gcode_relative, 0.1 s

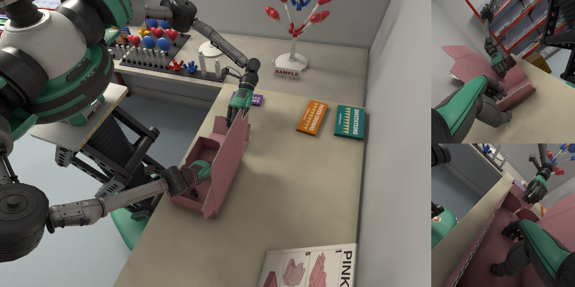R 395 -36 17, 5 1 -100, 5 100 1, 72, tips 15 2 124, 21 87 125, 4 91 125, -13 91 122, -27 91 108. L 422 217 46, -1 -44 -90, 3 90 -44, 34, tips 15 -22 125, 21 -71 125, 4 -71 125, -12 -72 122, -28 -75 110. Base. Camera 670 -374 773, -30 53 -79, 92 37 -11

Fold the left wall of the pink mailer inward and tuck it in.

T1 G91 G1 X0.0 Y0.0 Z0.0 A0.0 B0.0 C0.0 S71.5
T2 G91 G1 X0.0 Y0.0 Z0.0 A0.0 B0.0 C0.0 S25.2
T2 M100 (thumb) 0.0 -1.8 0.0
T2 M100 (index) 0.0 1.9 0.0
T2 M100 (middle) 0.0 1.9 0.0
T2 M100 (ring) 0.0 2.0 0.0
T2 M100 (little) 0.0 1.2 0.0
